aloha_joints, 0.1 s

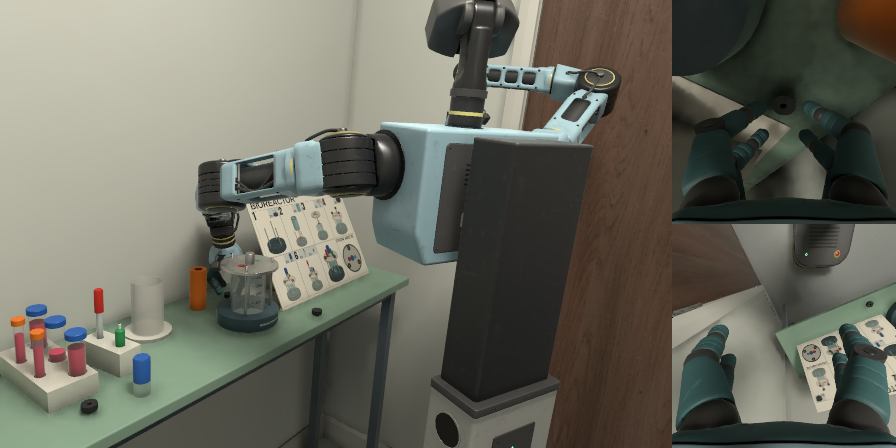R joints -2 125 24 116 -50 92 124, 367 -302 411, 0 0 -100, 0 100 0, 112, tips 19 -66 131, 19 66 131, -19 66 131, -19 -66 131. L joints 72 34 -98 56 -84 56 73, 599 237 29, 13 -20 -97, 60 80 -8, 36, tips 19 26 131, 19 -26 131, -19 -26 131, -19 26 131. Torso joints 771. Base. Camera -627 680 546, 82 -51 -24, -51 -86 8
[1.262, 0.599, -1.703, 0.982, -1.461, 0.976, 1.272, 0.32, 0.019, 0.026, 0.131, 0.019, -0.026, 0.131, -0.019, -0.026, 0.131, -0.019, 0.026, 0.131, -0.027, 2.178, 0.417, 2.019, -0.866, 1.600, 2.172, 1.00, 0.019, -0.066, 0.131, 0.019, 0.066, 0.131, -0.019, 0.066, 0.131, -0.019, -0.066, 0.131, 0.771, 0.000, 0.000, 0.000]

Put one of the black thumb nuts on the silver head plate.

[1.247, 0.581, -1.703, 0.954, -1.461, 0.963, 1.262, 0.31, 0.019, 0.026, 0.131, 0.019, -0.025, 0.131, -0.019, -0.026, 0.131, -0.019, 0.026, 0.131, -0.027, 2.178, 0.417, 2.019, -0.866, 1.600, 2.172, 1.00, 0.019, -0.066, 0.131, 0.019, 0.066, 0.131, -0.019, 0.066, 0.131, -0.019, -0.066, 0.131, 0.771, 0.000, 0.000, 0.000]
